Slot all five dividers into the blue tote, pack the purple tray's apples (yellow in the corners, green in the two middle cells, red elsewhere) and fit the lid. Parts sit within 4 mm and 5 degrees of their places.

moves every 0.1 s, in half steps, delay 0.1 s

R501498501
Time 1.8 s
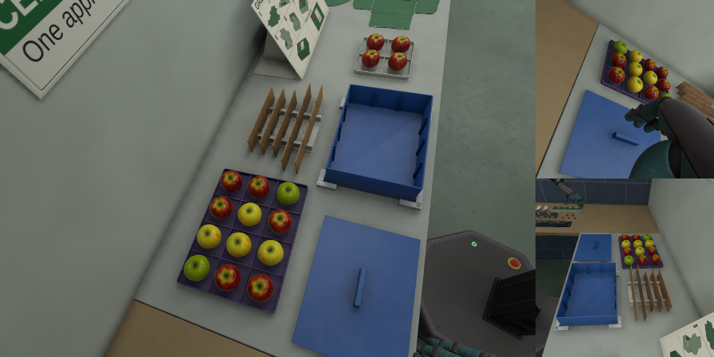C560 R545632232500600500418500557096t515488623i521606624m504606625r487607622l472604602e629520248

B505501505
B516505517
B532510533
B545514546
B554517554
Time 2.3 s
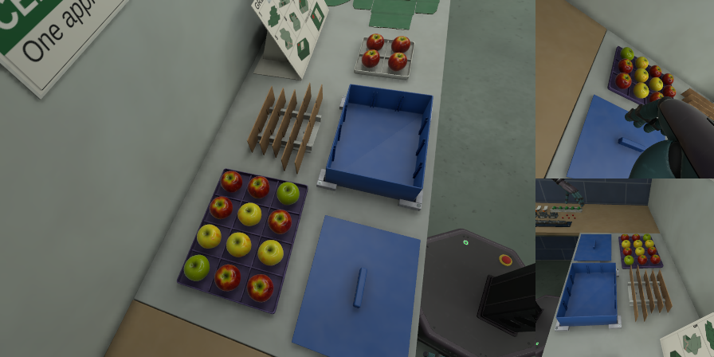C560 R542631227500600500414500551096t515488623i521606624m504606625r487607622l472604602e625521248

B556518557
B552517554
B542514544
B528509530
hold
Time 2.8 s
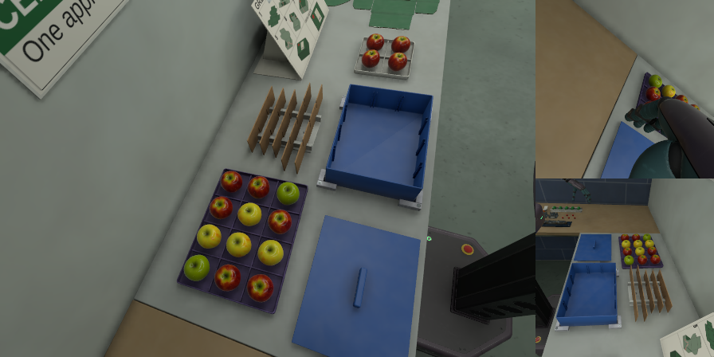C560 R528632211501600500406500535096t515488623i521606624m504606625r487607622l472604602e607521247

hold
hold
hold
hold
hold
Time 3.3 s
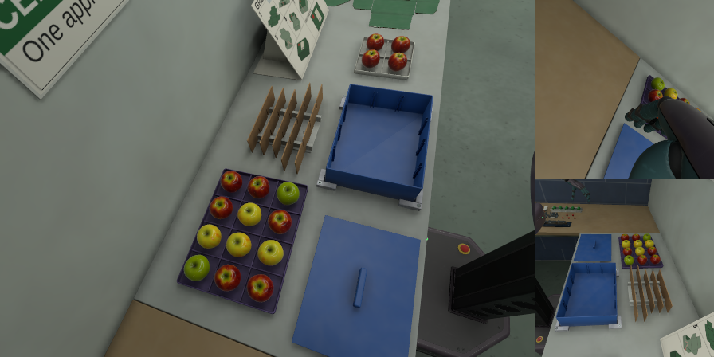C560 R529631210500600500406500534096t515488623i521606624m504606625r487607622l472604602e605520247

hold
hold
hold
R499502524t500511501i500489501m500488500r500488500l500491504
R496506552
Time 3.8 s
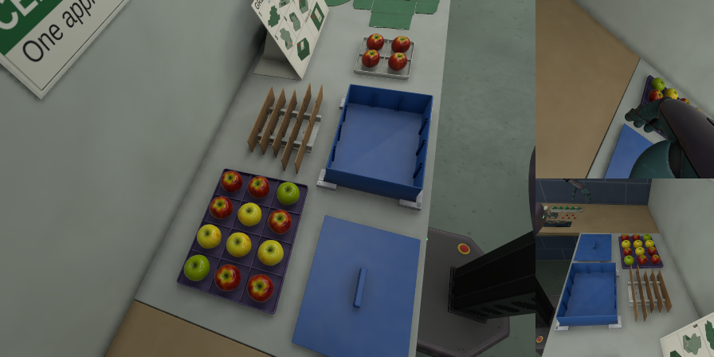C560 R528632211500600500406500534096t515490624i521603625m504604625r488604622l472602603e605520247

R491512589t500514501i500487500m500488500r500489500l500493503
R490516616t500512500i500489500m500488500r500489500l501493503
R488518633t500512500i500488500m500488500r500488500l501482503
R488520642t500512500i500488500m500488500r500488500l500481502
R486520643t500511500i500488500m500488500r500488500
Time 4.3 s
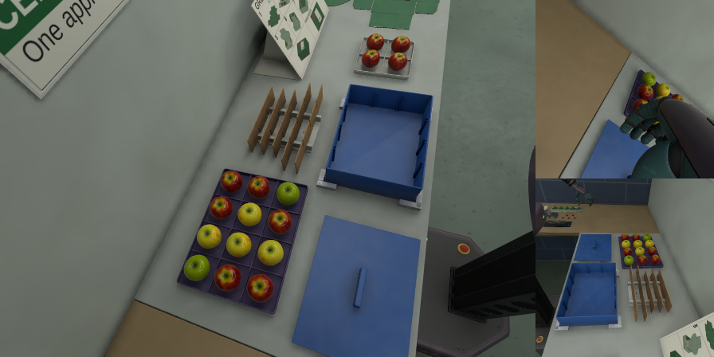C560 R526635233500600500406500534056t515511624i521582625m504583625r488583622l473580609e605516252

R488520642t500510500i500488500m500488500r500488500l500488500
R488520642t500509500i500488500m500488500r500488500l500488500
R489518643t500509500i500488500m500488500r500488500l500494500
R489518643t500510500i500494500m500495500r500494500l500496500
R489520643t500506500i500495500m500495500r500494500
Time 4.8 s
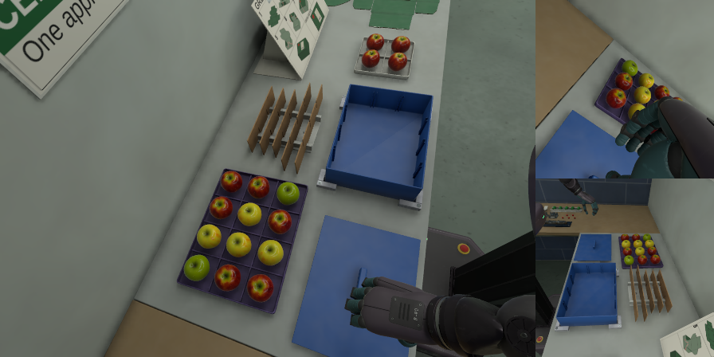C560 R522639262500600500406500534024t515526625i521564626m504565626r488566622l472567609e602516253

R488520642t501508498i500495499m500497499
R488520642t500503500i500498500m500497500
R488518642500500500500t500508498i500496499m500498499e433550474
R488520644t499500500i500502500m500499500e421558478
R488520644t500499500e407562490
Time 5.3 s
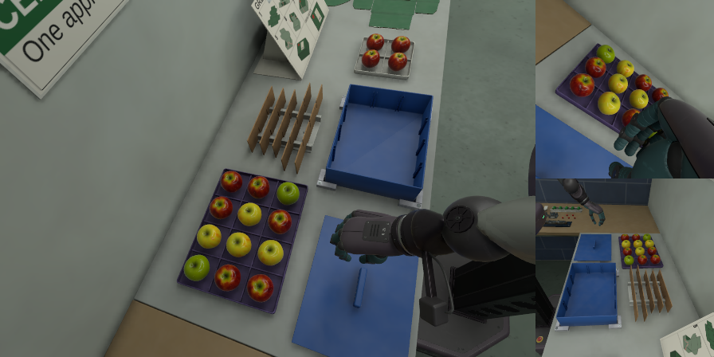C560 R520643287501600500406501534012t515534623i521560625m504562625r488562622l472565609e594522249

R489520643t500497501e395562507
R488518642e389558526
R488518642m500501500e385558541
R488520642e385556558
R489520643e389554574
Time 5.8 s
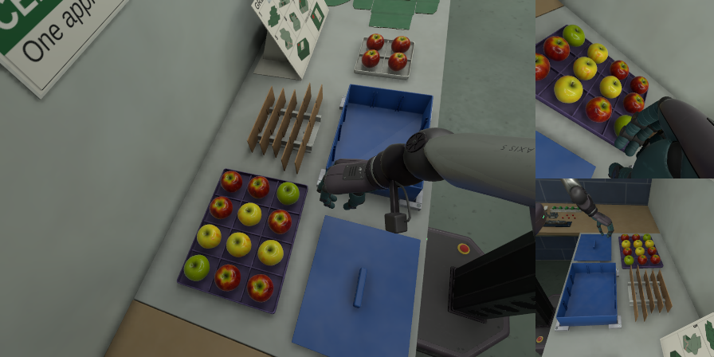C560 R516648319501600500406501534016t515531624i521562625m504562625r488562622l472565609e567537253

R489520643e396552586
R489518643e404552596
R491518642e414550603
R491518642e422550609
R491520642e431548614
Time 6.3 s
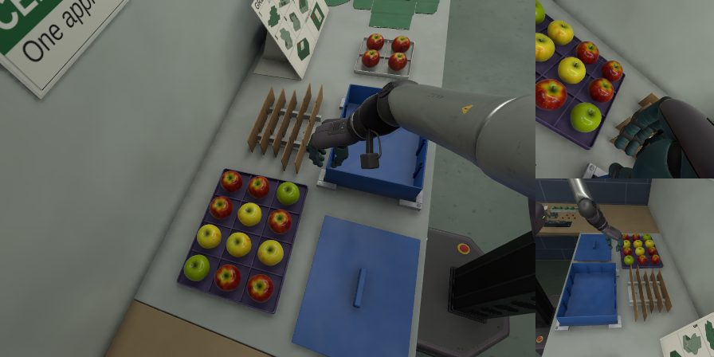C560 R513652348501600500406501534016t515531624i521562625m504563625r488562622l472565609e548547273

R491520642e441548618
R489520640e451548619
R489520640500500500500e461550621
R488522642e469554623
R489526640e478556623
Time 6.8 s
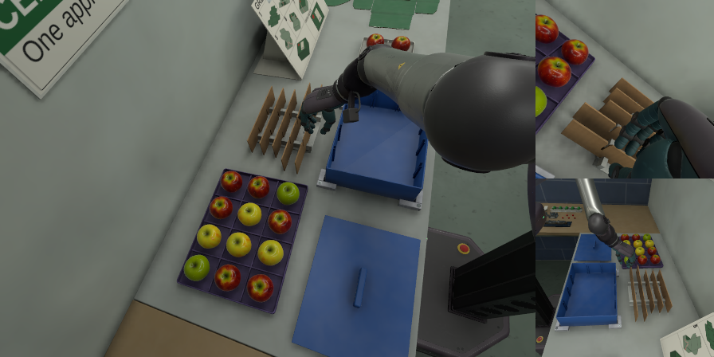C560 R510657377501600499406501534016t515531624i521562625m504563625r488562622l472565609e537557298

R490540633e485562619
R492550620e492564612
R494558589e495562588
R496556555e498552559
R499540524e498538528
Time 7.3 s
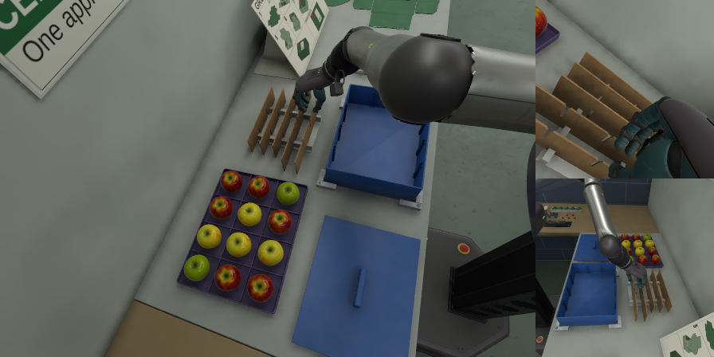C560 R507667399501600499406502534016t515531624i521562625m504563625r488562622l472565609e535569319

hold
R501506501
R503500500
hold
hold
hold
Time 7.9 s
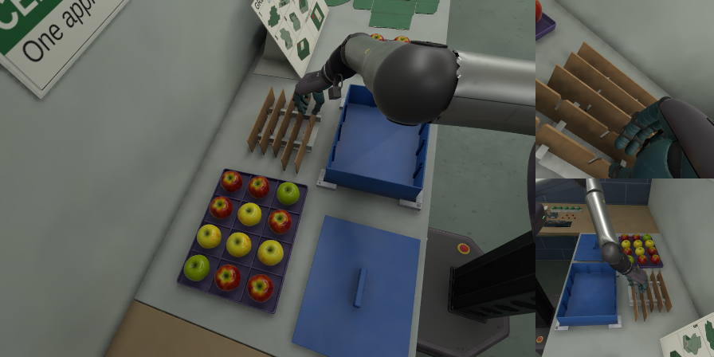C560 R507669400501600500406501534016t515531624i521562625m504563625r488562622l472565609e535572320

hold
R504498499
R506496500
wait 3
R506518500
R507536498
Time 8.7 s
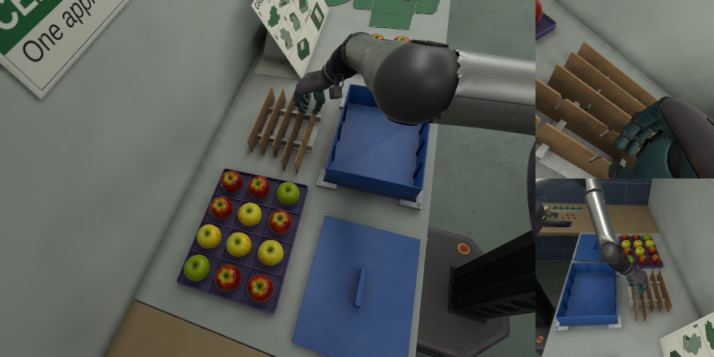C560 R508669400501600500406501534016t515531624i521562625m504563625r488562622l472565609e535571320

R508550497
R507548498
R504532499
hold
hold
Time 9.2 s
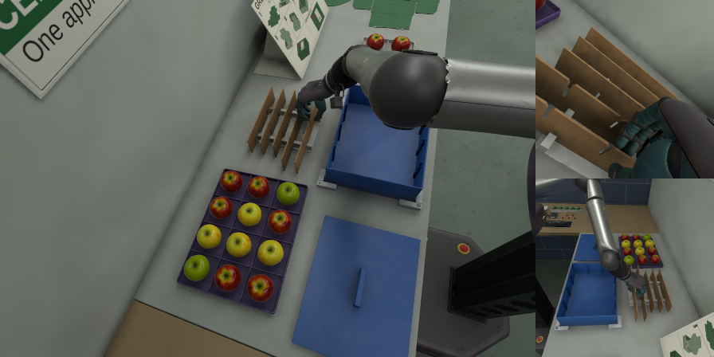C560 R509677400501600500406501534015t515531624i521562625m504561625r488562622l472565609e535576322

Rt500505500i500496500m500497501r500494500l500495500
hold
Ri500496500m500496500r500494500l500495500
Rt500504500i500496500m500495500r500494500l501495500
Rt500504500i500496500m500495500r500494500l501495500
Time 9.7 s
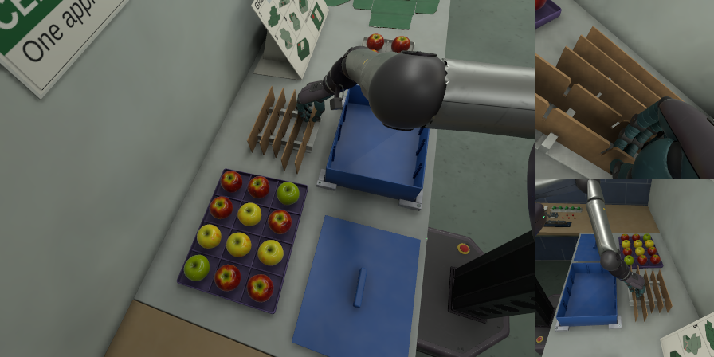C560 R509678400501600500406501534006t515537624i521558625m504557625r487555622l472559609e535577322

Rt500504500i500495500m500495500l500495500
Rt500499500i500495500m500496500r500499499l500496500
Rt500501500m500499500r500498499l500496500
Rt500507498i500499499m500499499l500497500
Rt501511497i500499499
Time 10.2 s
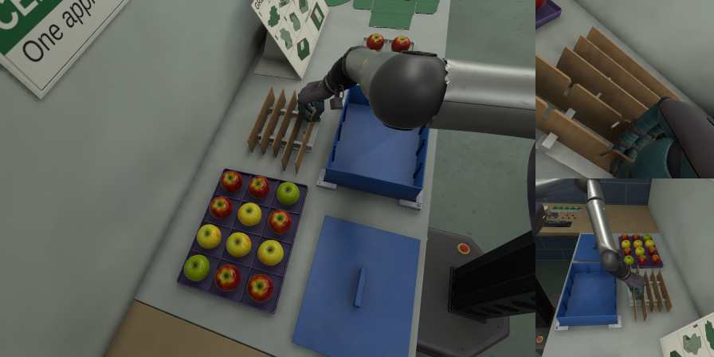C560 R509678400501600500406501534001t515536625i521552626m504552626r487552622l472552609e535577322

Rt501510497l500499500
Ri500497499m500497499r501497499
hold
Rl501498499
Rm500498499
Rt500509497
Rl500499500
R501488501i499498499
R500470500
R499440501e501468487
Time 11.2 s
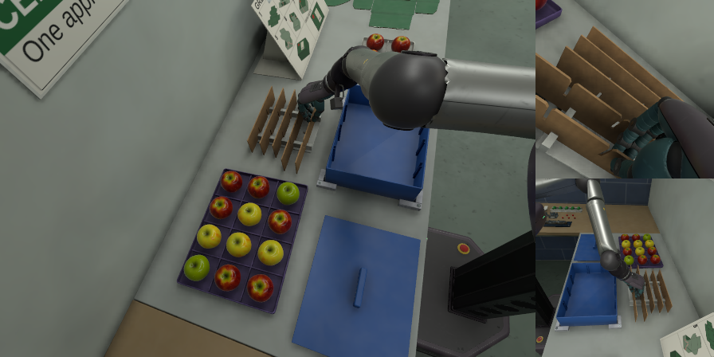C560 R509678400501600500406501534000t515538625i521552625m504552625r488552622l472551609e535576322

R496412501e504448482
R504390499501498501500e507434476
R524380493503496503500e511424472
R554394482503494503500
R587426471503492503500
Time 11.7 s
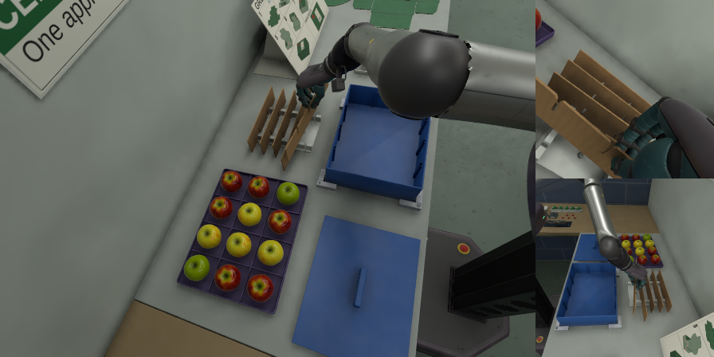C560 R510658400500600501405500532000t515539624i521554625m504552625r488550622l472550609e536562316

R614462460503492503500
R630490456503492503500e508472497
R631504454501494501500e506488506
R632510456501494501500e502498513
R617512460501494501500
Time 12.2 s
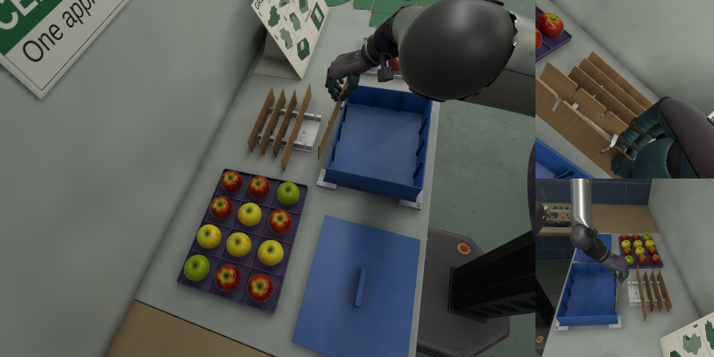C560 R530652393498600503404497528000t515539624i521554625m504552625r488550622l472550609e538556315

R594516469501494501500
R562516479
R534510488
R514504494
hold
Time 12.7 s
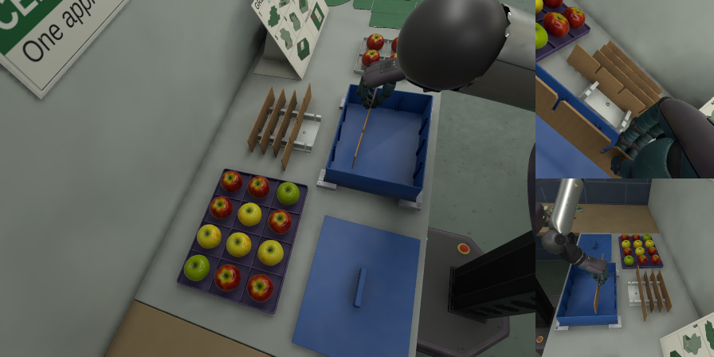C560 R548655387497600504403496525000t515539624i521554625m504552625r488550622l472550609e538557319

hold
hold
R503506500497494500500
R504514496496490501500
R504518496496490501500
R503518494
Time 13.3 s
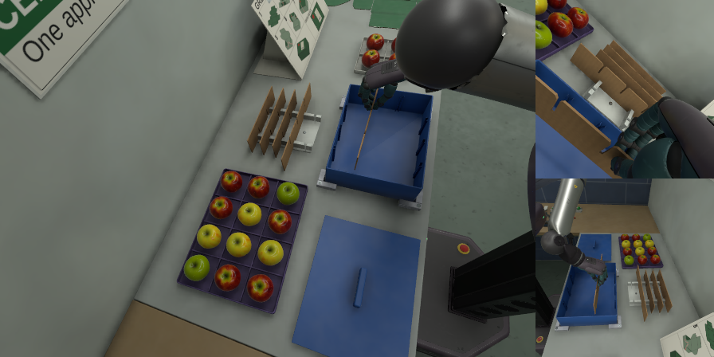C560 R548656386497600502402496522000t515539624i521554625m504552625r488550622l472550609e538558322

R501514496
R501512496
R500512497
R501512499499500501500
R501516501497500500500
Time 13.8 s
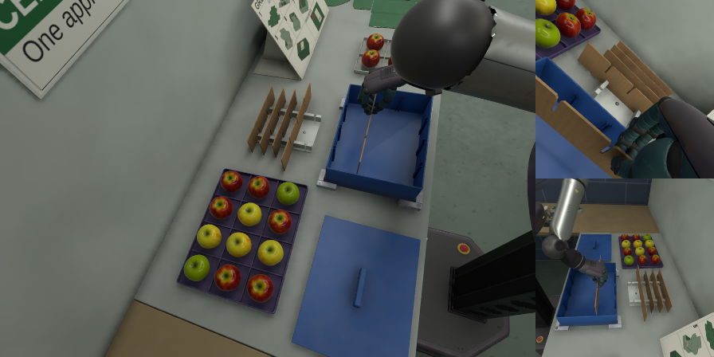C560 R548659386497600501402496520000t515539624i521554625m504552625r488550622l472550609e538560322

R503520503496500501500e497520514
R503522503496500501500e497524514
R503524503
hold
hold
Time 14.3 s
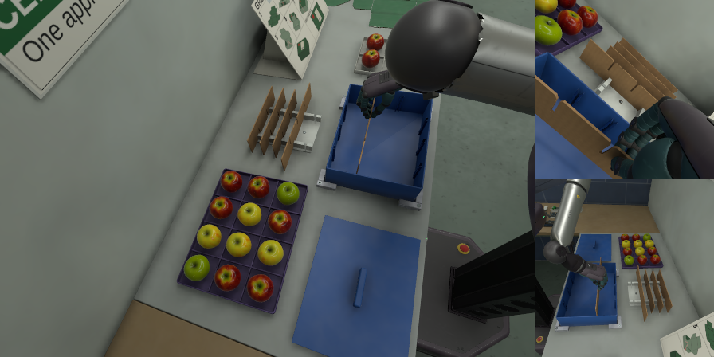C560 R548663386496600499402496520000t515539624i521554625m504552625r488550622l472550609e538563325

R503502500
hold
Rt499508498i500496499
hold
R503510500
R503532500
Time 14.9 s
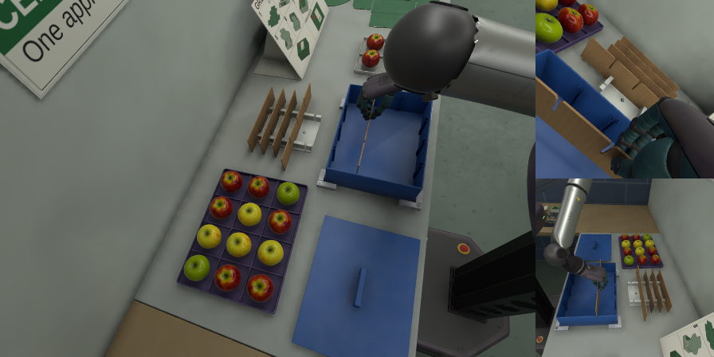C560 R548664386496600499402496520000t515539625i521554625m504552625r488550622l472550609e538564326

R503552500
R501564501
R501560501
R503550500e499544516
R503534500t499504499i500498499m500499500r499500500
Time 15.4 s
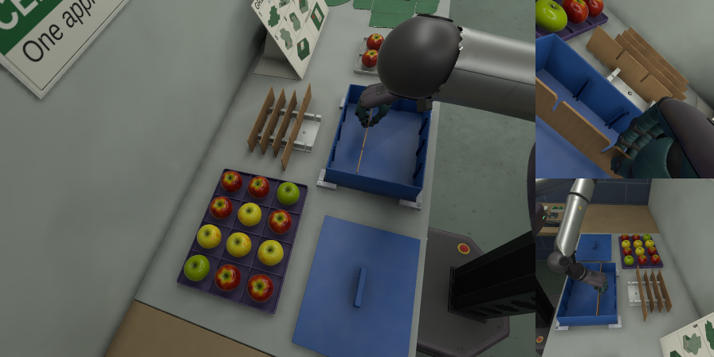C560 R548674386496600499402496520000t515539625i521554626m504552625r488550622l472550609e537570329

R501520499t499500500i500501500m500499500r500499500
Rt500498500i500502500m500502500r500502500l500502500
Rt500496500i500504500m500504500r500504500l500505500
R503498500t500492500i500508500m500512501r500512500l499513501
Rt500494500i500506500m500508500l499511500
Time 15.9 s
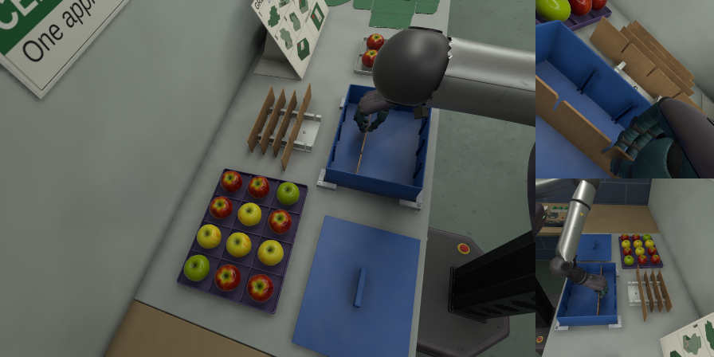C560 R548678386496600499402496520005t515536625i521557625m504555626r487553622l473553609e537574330

Rl500506500
Rl501504499
hold
Rl500502500
R500496500
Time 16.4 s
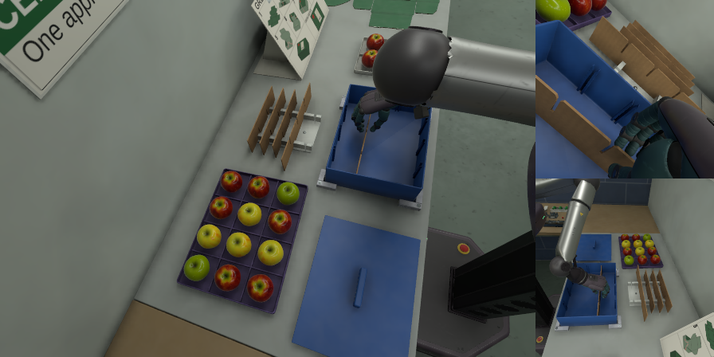C560 R549678386496600499402496520016t515531625i521562625m504562626r488562622l473564609e537574330

R500476500
R497452500
R483426506500502500500
R462414513499504499500e502436460
R430428526500508497500e501450456
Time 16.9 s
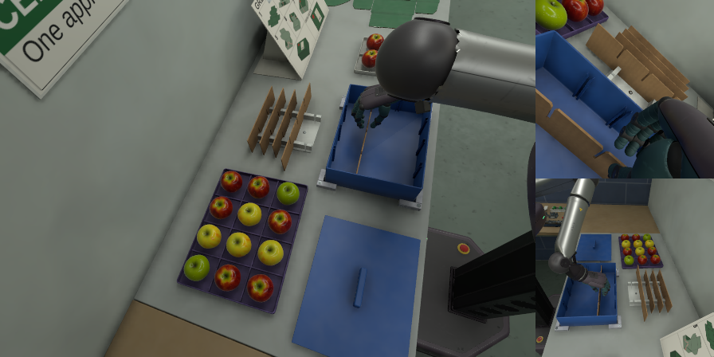C560 R548672386496600499402496520016t515531625i521562625m504562625r488562622l472565609e537569328

R400454537500508497500e497470458
R380480543500510497500e495490468
R372494546500510497500e494504477
R369498546501510499500e494512486
R369502546503508497500e494520497
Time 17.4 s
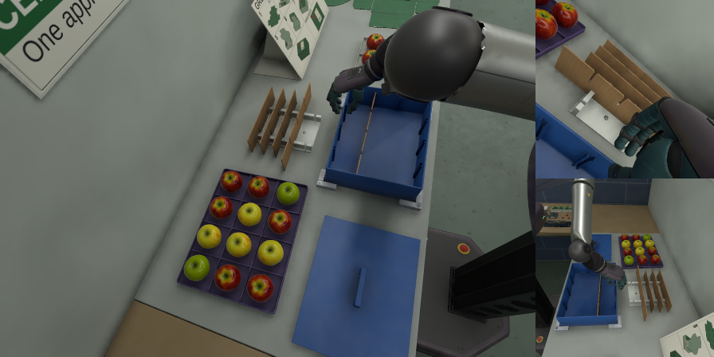C560 R525663394498600499404499527016t515531625i521562625m504562625r488562622l472565609e537564320

R372506546503508497500e494528506
R380516543503508497500e493542510
R409526534501508499500
R439536522501508499500
R472528512
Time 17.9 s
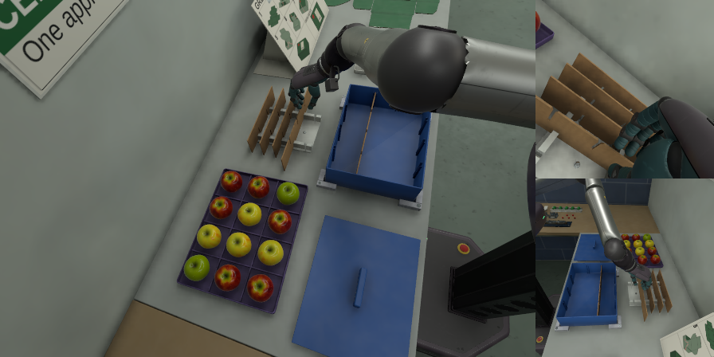C560 R503665402501600500405501531016t515531625i521562625m504562626r488562622l472565609e536569321

R490518504
hold
hold
hold
R503518500
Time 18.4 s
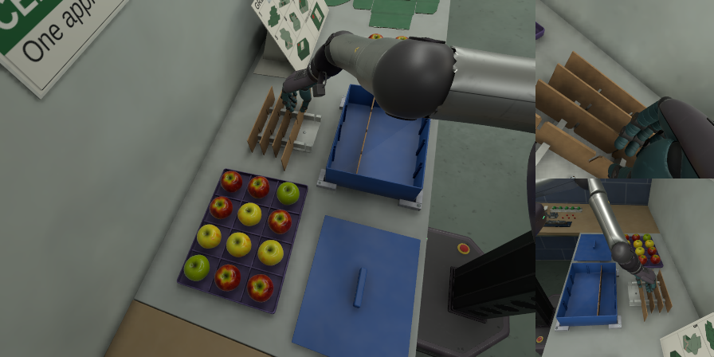C560 R499669404501600500406501534016t515531625i521562625m504562626r488562622l472565609e535572323

R506536500
R506550500
R506548500
R504532499
hold
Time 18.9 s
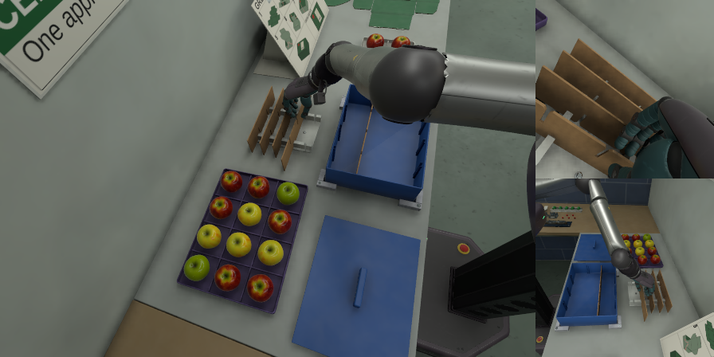C560 R499677404501600500406501534016t515531625i521562625m504561625r488562622l472565609e535577325

R501504499t500501499
Rt500507500i500495500m500496501r500495500l500495500
Rt500506500
Rt500505500i500494500m500495500r500494500l500495500
Rt500506500i500494500m500494500r500494500l500495500
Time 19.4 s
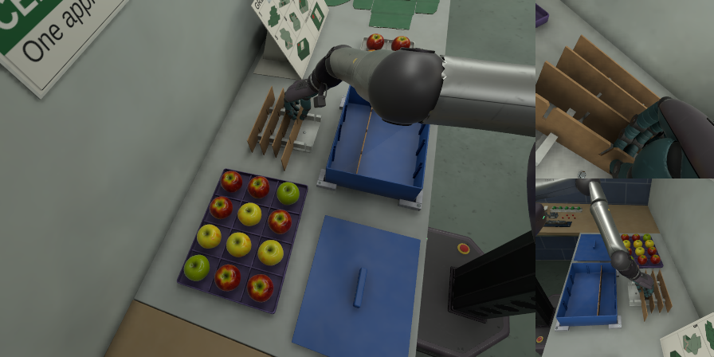C560 R499678404501600500406501534005t515537625i521557626m504556626r488557622l472560609e535578325

Ri500494500m500494500r500494500l500495500
Rt500502499i500497499m500499499r500493500l500493500
Rt500506497i500498498m500499498r500497499l500494500
Rt501509496i500498498
Rr500498499
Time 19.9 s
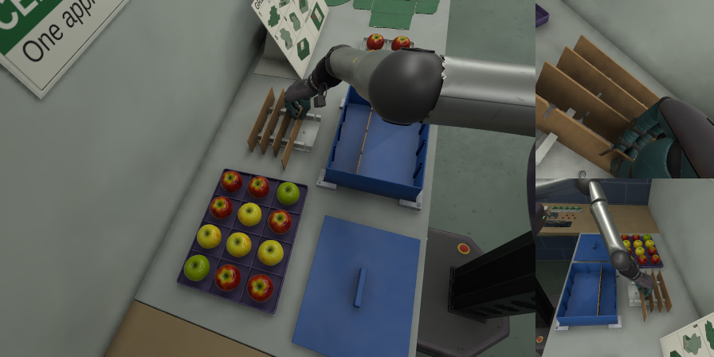C560 R499678404501600500406501533000t515538624i521553625m504553625r487552622l472552610e535578325

Rm501498500r500499500
hold
Ri500499500r501498499
Rm500499499
hold
Rt500508498
R500486500l501498499
R500466500r500499499
R499434501e501462487
R496402501l500499500e503446480
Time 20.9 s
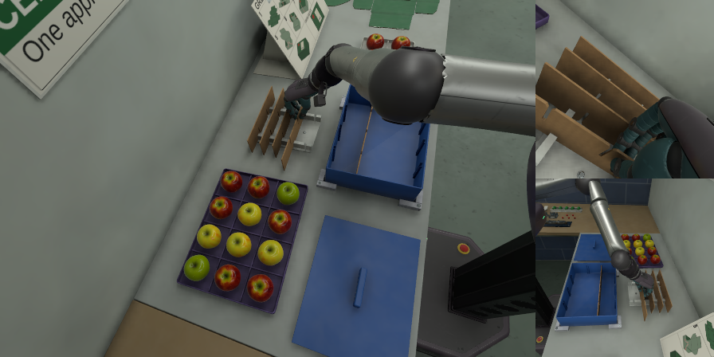C560 R499676404501600500406501533000t515537625i521553625m504553625r488552622l473551609e535577324

R508382497e505432474
R534376488501498501500i500497499m500498499e509420467
R569398475501496501500t501507498e514418466
R603432463501494501500e514432469
R627468456501494501500e512448476
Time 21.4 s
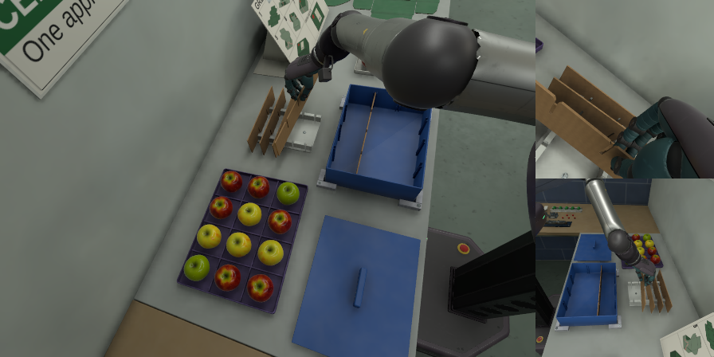C560 R505653402500600501405500532000t516539624i521554625m504553625r487551621l473550609e537559317

R638492450501494501500e510464484
R642502449501494501500e508472494
R642506449501494501500e507480504
R644506450e507486513
R644508450501496501500e507494524
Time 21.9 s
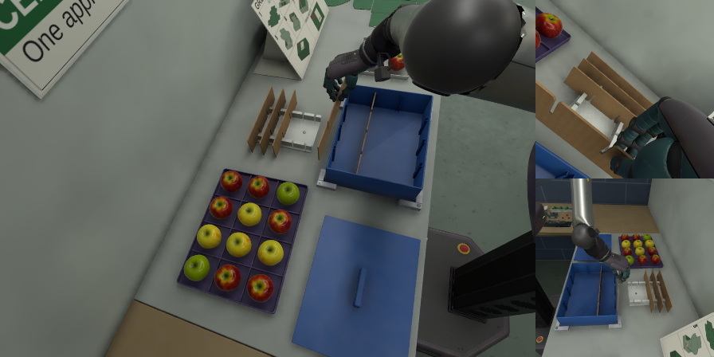C560 R532651392498600503404498528000t516539624i522554625m504553625r487551621l473550609e539553316

R644508450501496501500e506500534
R641508450501496501500e508506547
R625508455501496501500e508512552
R603514463e505520552
R569514475500496500500
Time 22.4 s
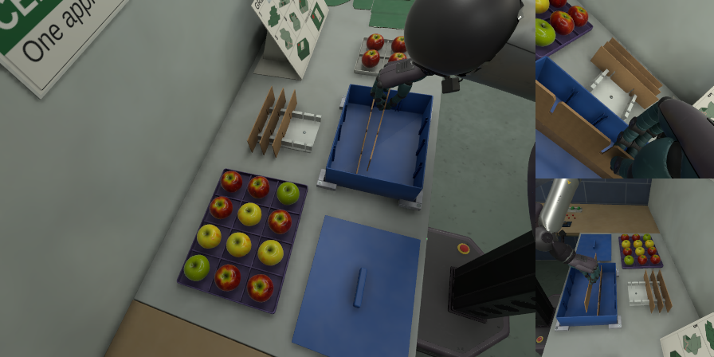C560 R558653383497600504404496526000t516539624i522554625m504553625r487551621l473550609e540554322

R538510487
hold
hold
hold
hold
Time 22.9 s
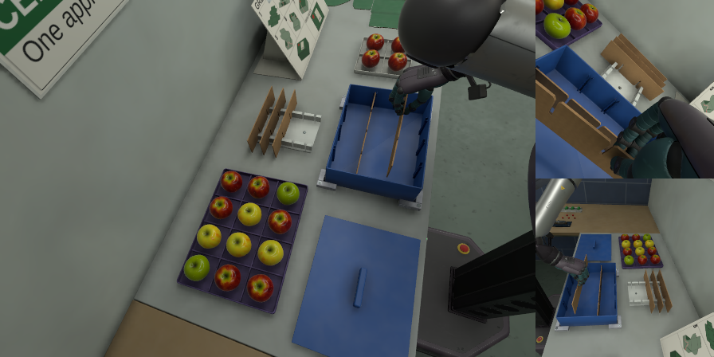C560 R566655380497600504403496525000t516539624i522554625m504553625r487551621l473550609e540556327

R503508500494498503500
R504516499492496506500
R504520499
R503518497
R500514497
R500512494
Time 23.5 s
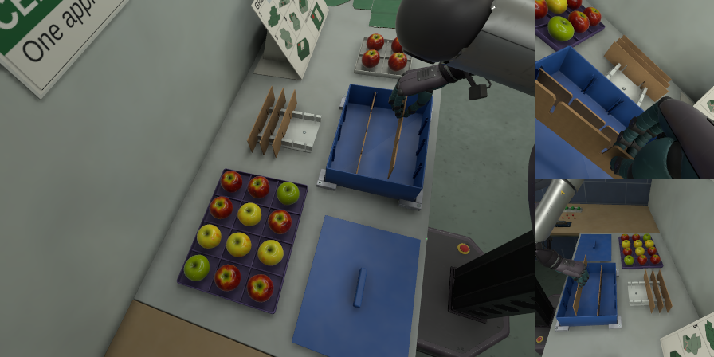C560 R567658379495600500403495523000t516539624i522554625m504553625r487551621l473550609e541558332

R503512497
R501512499
R503516500499500501500
R503520503497500503500
R503524503496500501500
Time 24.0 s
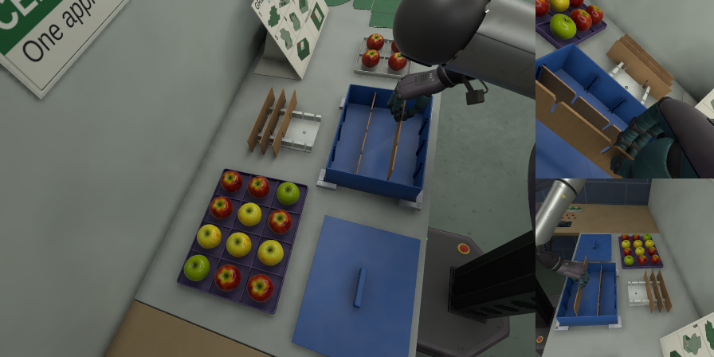C560 R566660379495600500403495523000t516539624i522554625m504553625r487551621l473550609e541560333

R503524503
hold
R503508500
hold
hold
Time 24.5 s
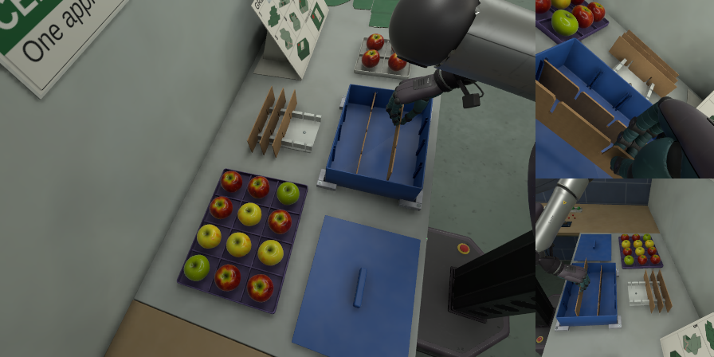C560 R567664379494600498403495523000t516539625i522554625m504553625r487551621l473550609e541563336

hold
R503522500e499524507
R503544500499500501500e496540516
R503562500e497554523
R501564499
R503556500
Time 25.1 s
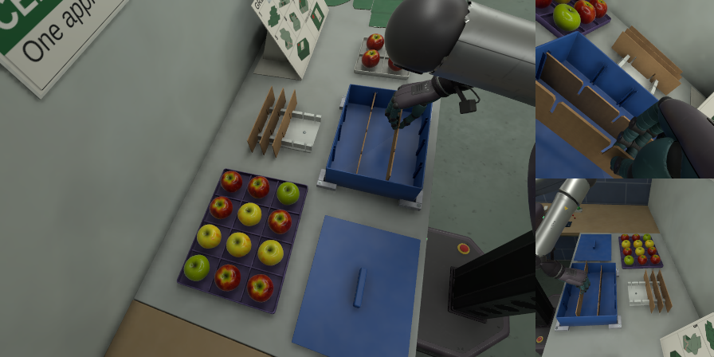C560 R567671379494600498403494523000t516539625i522554625m504553625r487551621l473550609e541570339

R503544500t500505498i499498499
R503526500t500502500i500499500m500499500
R501514499t500499500i500501500m500501500r500501500l500501500
Rt500497500i501503500m500504500r500504500l500504500
R501500499t500495500i500505500m500506500r500506500l500505500
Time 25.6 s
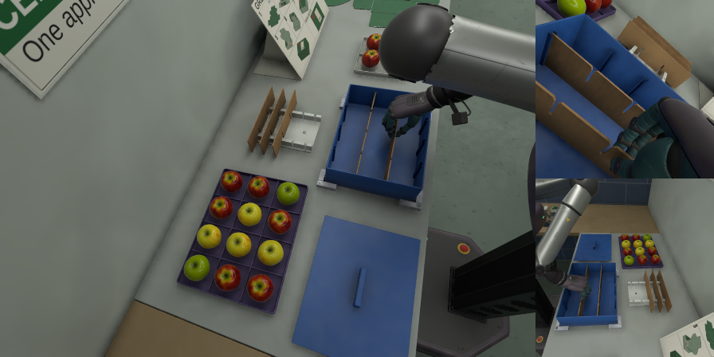C560 R567679380493600498403494523001t516538625i521555626m504553625r487551621l473550609e541574341

Rt500493500i500507500m500508501r500508500l500513500
Rt500495500r500508500
Rm500503500
hold
hold
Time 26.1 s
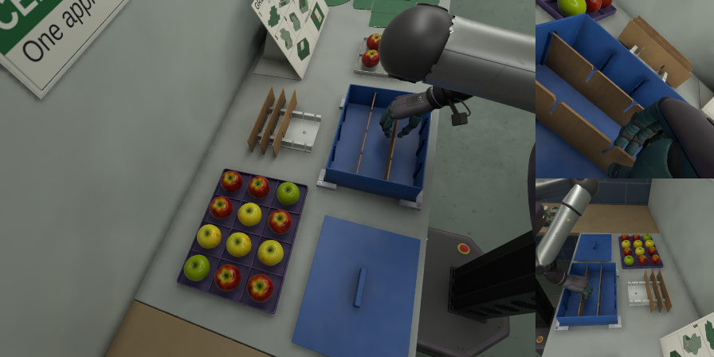C560 R567679379493600498403494523016t515531625i522562625m504562625r487562621l473564609e541574341

hold
R501474499t499500500
R497446500
R477418506e494432458
R452410512501502499500e491420432
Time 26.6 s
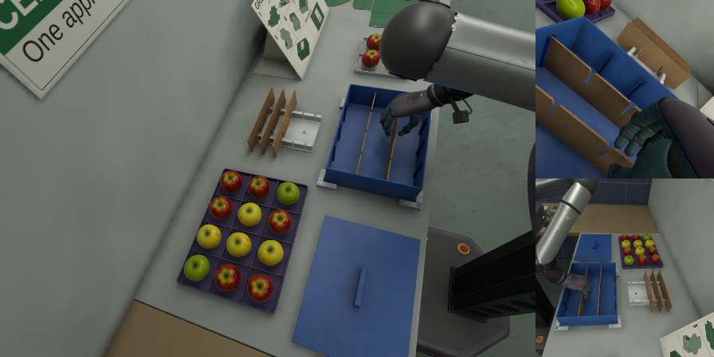C560 R566674380493600498403494523016t515531625i522562625m504562625r487563621l473564609e541569338

R414428520500504497500e488430418
R384456527501506496500e488446415
R365482533501506496500e489468428
R359494536501506496500e489484436
R356498536500506497500e491494452
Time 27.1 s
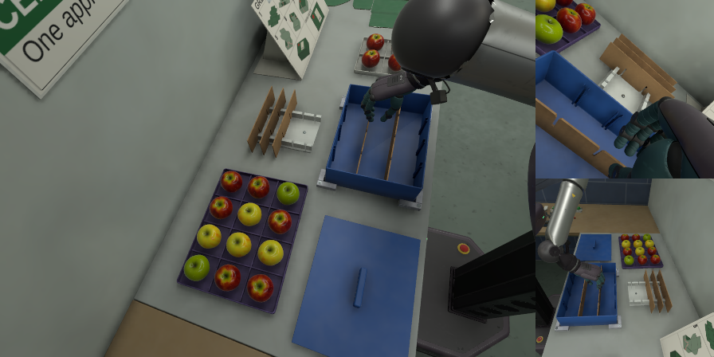C560 R549663384496600498403496526016t515531625i522562625m504562625r487563621l473564609e539559326

R355498534501506499500e491502461
R355498534501506499500e491508469
R355500534503506497500e491516480
R356500536503506497500e491524489
R358502534503506497500e492530500
